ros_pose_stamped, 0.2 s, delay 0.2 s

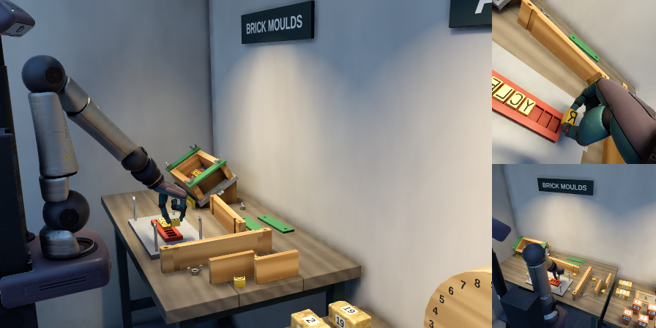R 384 102 84, 0 -1 -100, 100 -5 0, 13, tips 15 27 124, 15 66 125, 7 45 62, -10 43 56, -22 42 51. Base. Camera -68 -1269 575, 45 87 -22, 89 -46 -2
pose: {position: {x: 0.3843, y: 0.1018, z: 0.0844}, orientation: {x: 0.725, y: 0.689, z: -0.003, w: 0.006}}
gripper: {position: 0.0128}
thumb: {thumb_x: 0.0149, thumb_y: 0.0274, thumb_z: 0.1241}
index: {index_x: 0.0149, index_y: 0.0657, index_z: 0.1250}
middle: {middle_x: 0.0068, middle_y: 0.0447, middle_z: 0.0624}
ring: {ring_x: -0.0100, ring_y: 0.0434, ring_z: 0.0556}
little: {little_x: -0.0219, little_y: 0.0419, little_z: 0.0510}
base: {forward: 0.0000, left: 0.0000, turn_left: 0.000}

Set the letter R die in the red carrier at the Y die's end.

pose: {position: {x: 0.3751, y: 0.1065, z: 0.0656}, orientation: {x: 0.725, y: 0.688, z: -0.003, w: 0.002}}
gripper: {position: 0.0000}
thumb: {thumb_x: 0.0160, thumb_y: 0.0371, thumb_z: 0.1213}
index: {index_x: 0.0167, index_y: 0.0561, index_z: 0.1226}
middle: {middle_x: 0.0068, middle_y: 0.0447, middle_z: 0.0623}
ring: {ring_x: -0.0101, ring_y: 0.0436, ring_z: 0.0554}
little: {little_x: -0.0216, little_y: 0.0419, little_z: 0.0512}
